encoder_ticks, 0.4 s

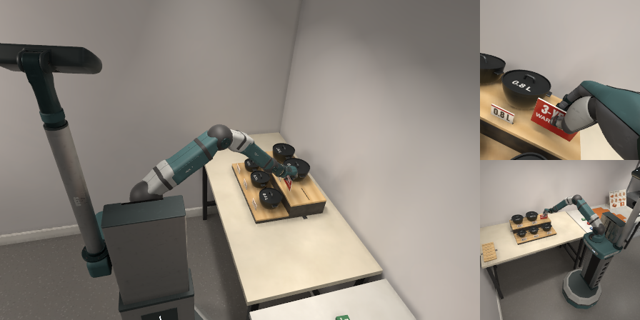R joints 72 54 81 -7 27, 310 -701 199, 35 -21 -91, -7 -98 19, 0, tips 15 40 124, 21 54 125, 4 54 125. Torso joints 753. Base. Camera -784 -61 1151, 78 -26 -57, -27 -96 7
2872,2663,2969,1966,2354,0,15,40,124,21,54,125,4,54,125,753,0,0,2048

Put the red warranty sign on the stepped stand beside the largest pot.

2874,2662,2970,1966,2353,0,16,50,120,21,47,122,4,51,123,753,-8,0,2047
